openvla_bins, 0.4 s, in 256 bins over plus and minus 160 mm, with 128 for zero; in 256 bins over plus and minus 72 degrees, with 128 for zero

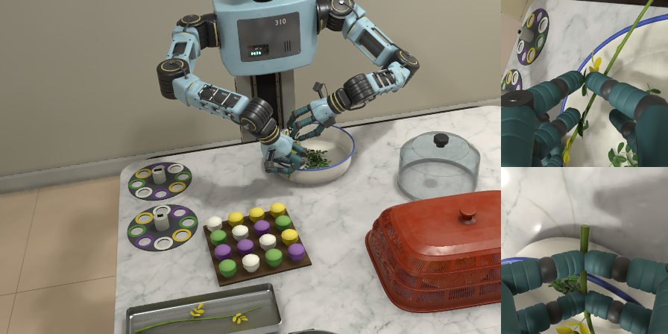R 115 7 1686, 46 63 62, -87 17 47, 0, tips 19 -6 109, 19 6 109, -19 6 109, -19 -6 109. L 126 -107 1746, -75 46 47, 61 21 77, 0, tips 18 8 131, 19 -9 132, -19 -11 131, -19 31 131. Base. Camera 1786, -9 -82 -57

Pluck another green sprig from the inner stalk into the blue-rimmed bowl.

128 128 128 128 128 128 1 128 128 128 128 128 128 128 128 128 128 128 128 151 114 117 126 130 128 0 128 128 128 128 128 128 128 128 128 128 128 128 128 128 128
